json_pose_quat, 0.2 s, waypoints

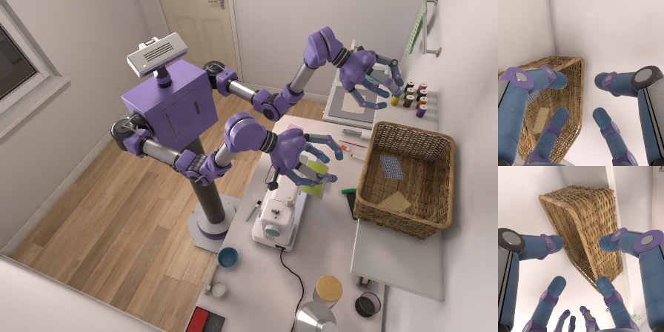R 823 5 1457, 73 47 -49, -65 70 -31, 72, tips 0 -46 179, 46 0 179, 0 46 179, -46 0 179. L 831 342 1510, 84 25 -48, 11 79 60, 58, tips 0 39 179, 39 0 179, 0 -39 179, -39 0 179. Camera 1019 -463 2109, -46 40 -79, 74 67 -9
{"right": {"position": [0.823, 0.005, 1.457], "rotation": [0.502, -0.387, 0.772, 0.052], "gripper": 0.072, "thumb": [0.000, -0.046, 0.179], "index": [0.046, 0.000, 0.179], "middle": [0.000, 0.046, 0.179], "ring": [-0.046, 0.000, 0.179]}, "left": {"position": [0.831, 0.342, 1.510], "rotation": [0.445, 0.199, 0.835, 0.254], "gripper": 0.058, "thumb": [0.000, 0.039, 0.179], "index": [0.039, 0.000, 0.179], "middle": [0.000, -0.039, 0.179], "ring": [-0.039, 0.000, 0.179]}}

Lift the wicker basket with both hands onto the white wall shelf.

{"right": {"position": [0.815, -0.006, 1.459], "rotation": [0.498, -0.389, 0.773, 0.053]}, "left": {"position": [0.819, 0.340, 1.513], "index": [0.038, 0.000, 0.179], "middle": [0.000, -0.038, 0.178]}}
